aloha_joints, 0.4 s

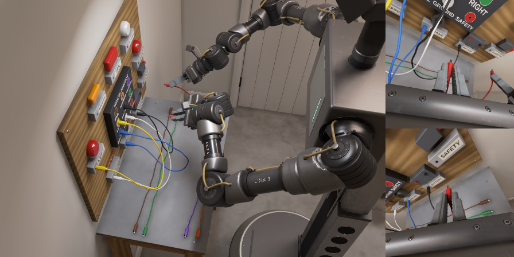R joints 50 53 -76 107 -12 -38 -65, 620 -258 1055, 78 27 -57, -3 -88 -47, 11. L joints 48 3 -63 101 -56 -86 -44, 563 -57 1099, 77 -17 -61, 5 -95 32, 11. Torso joints 929. Base. Camera 329 861 2198, 11 -62 -78, -98 -20 1
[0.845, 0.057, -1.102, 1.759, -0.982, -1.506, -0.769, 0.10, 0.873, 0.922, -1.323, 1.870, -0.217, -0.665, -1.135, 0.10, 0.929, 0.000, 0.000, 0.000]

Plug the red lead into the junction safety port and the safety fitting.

[1.126, 0.056, -1.326, 1.463, -0.735, -1.151, -0.799, 0.00, 0.934, 0.839, -1.298, 1.679, -0.278, -0.498, -1.135, 0.00, 0.929, 0.000, 0.000, 0.000]
